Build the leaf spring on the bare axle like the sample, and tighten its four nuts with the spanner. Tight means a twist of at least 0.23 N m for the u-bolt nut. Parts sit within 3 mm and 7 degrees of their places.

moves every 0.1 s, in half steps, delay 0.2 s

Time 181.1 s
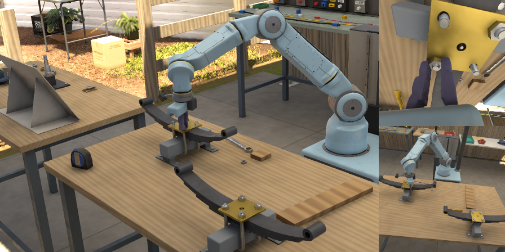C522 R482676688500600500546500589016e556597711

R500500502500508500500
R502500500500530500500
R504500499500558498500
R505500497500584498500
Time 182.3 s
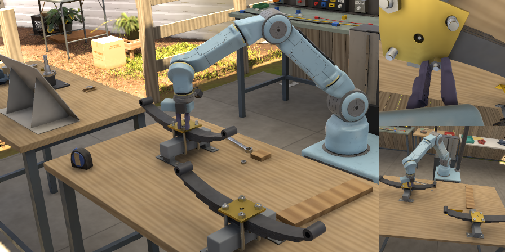C522 R483676685500600500580500441016e559597697

R495500497500610498500
R495500497500610498500
R496500499500610498500
R494502501500610498500
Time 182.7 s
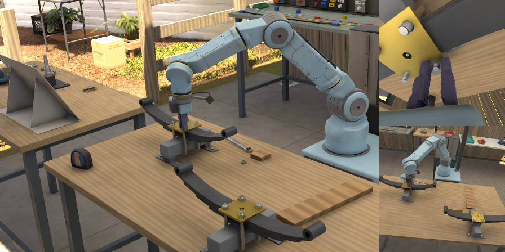C522 R481676684500600500520500402016e559599690

R494502501498610499500
R497502503498608499500
R497502505500610498500
R497502505500610498500e499522461
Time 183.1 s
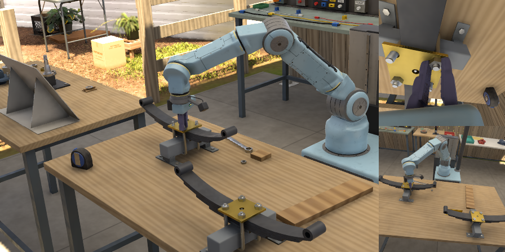C522 R480676685500600500442500418016e558602683

R499502506500610498500
R501502506500610500500
R501502506500608500500
R503502505498608499500
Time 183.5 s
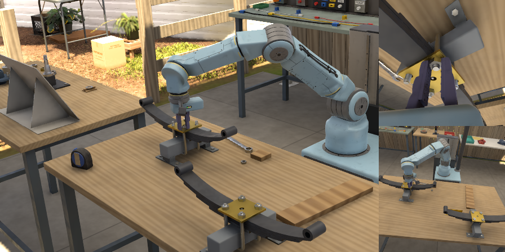C522 R479676686500600500401500488016e558607675

R505502505498610500500
R505502505500608500500
R507504504500608500500
R509504504500610500500e499536459
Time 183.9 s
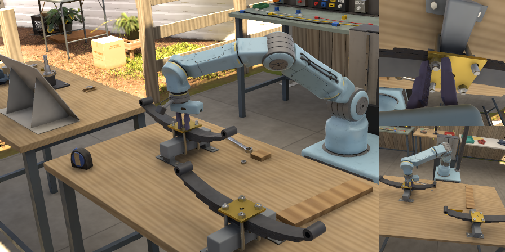C522 R480676688500600500423500564016e558612668

R509504502500602498500e497538462
R506504501500578500500
R506504499500556500500
R506504499500548500500
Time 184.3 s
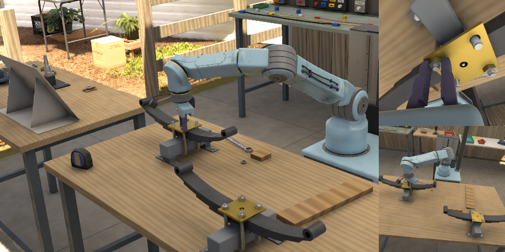C522 R481676688500600500490500599016e558618661

R506504499500546500500
R506504499500544500500
R504504499500538498500
R504504499500522498500
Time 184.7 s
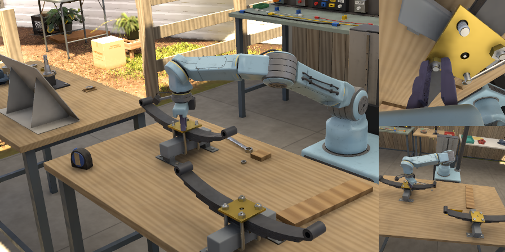C522 R482676688500600500524500597016e557622658

hold
hold
R500500500500500500500
hold
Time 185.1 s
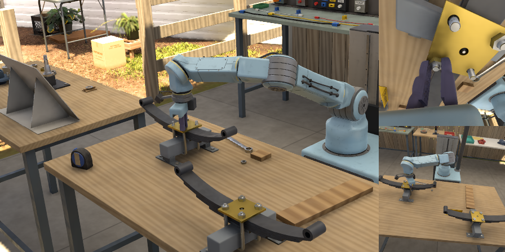C522 R482676688500600500530500595016e557623657

hold
hold
R500500500500500500510
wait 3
R500496500
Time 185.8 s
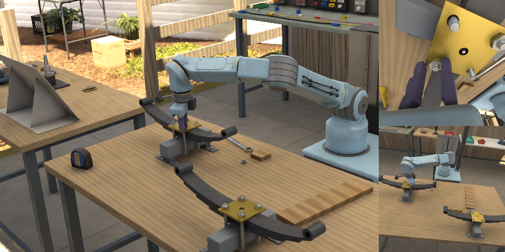C522 R482676688500600500531500595026e557623657

R503480503
R503462505500498500500
R504452507500496500500
R502454510500490500500
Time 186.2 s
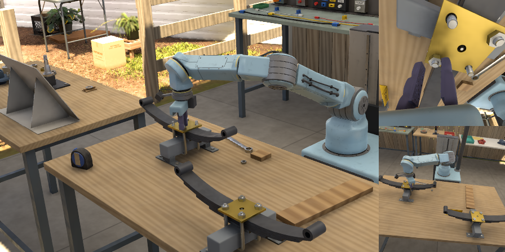C522 R482672689500600500530500595026e558621658

R507470523500470500500
R512488542500444500500
R518498560500422500500
R520500567500408500500
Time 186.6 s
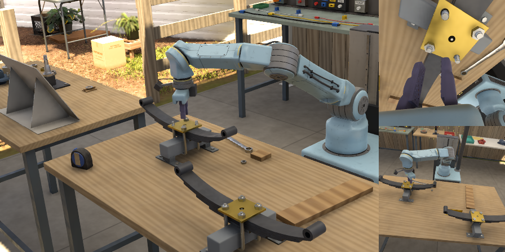C522 R484665696500600500499500600026e560613664

R521498571500404500500
R523498573500400500500
R522498571500402500500
R520500569500404500500
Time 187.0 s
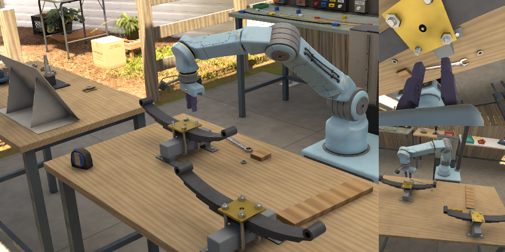C522 R489665711500600500432500574026e563601677

R521500573502402500500
R523500573502402500500
R522500571500402500500
R520504567500406500500
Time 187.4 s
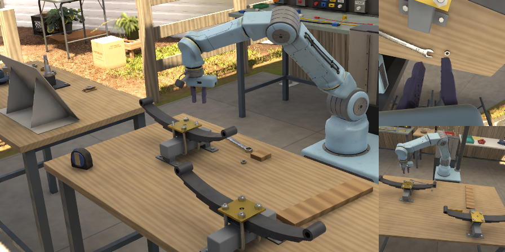C522 R494665727500600500400500509026e565593692

R518520560502418500500
R515540548502434500500
R510566533500452498500
R505584521500468500500
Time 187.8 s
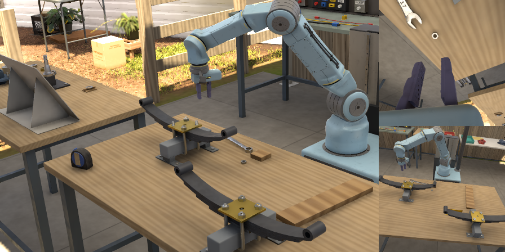C522 R498670738500600500409500458026e566590704

R502590510500486500500
R503584503500496500500
R500566500
R500540500
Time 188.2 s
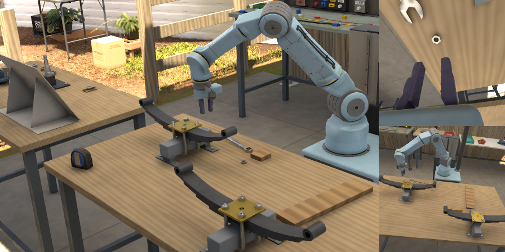C522 R499690741501600499417500444026e559595707

R502520500
hold
hold
hold
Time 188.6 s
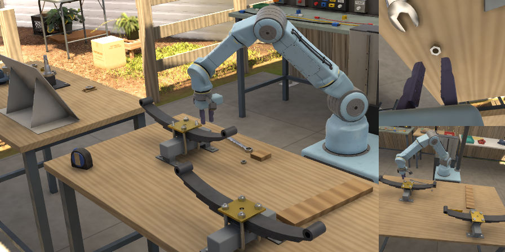C522 R499694740500600500417500445026e557597707

R498514500
R498530500
R498536500
R500534500
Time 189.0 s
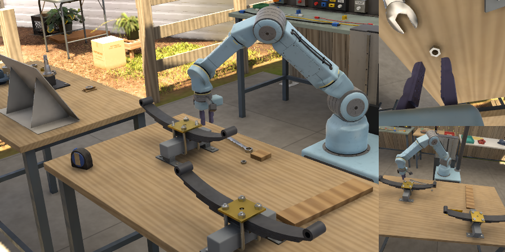C522 R499698740500600500417500445026e555598707

R502528501
R504520501
R502510501
hold
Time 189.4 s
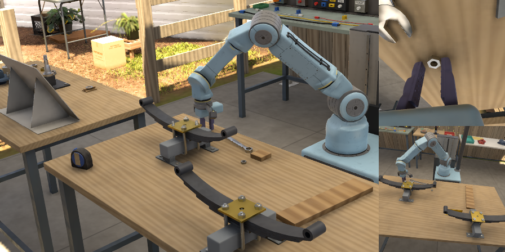C522 R499704741500600500417500445026e553601707

R500500500
R500500500502500500474
hold
hold
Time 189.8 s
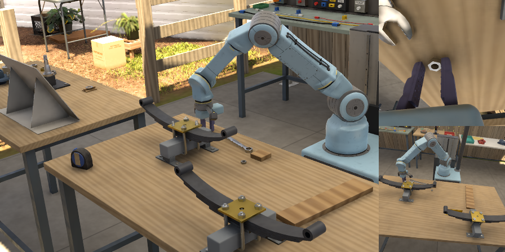C522 R499704741500600500417500445025e552601707

hold
hold
hold
R500496500
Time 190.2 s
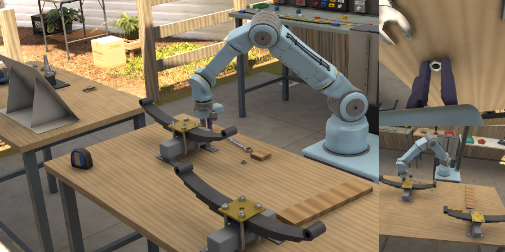C522 R499704741501600500417501445016e552601707

R500482500
R500466500
R502464500
R500472500
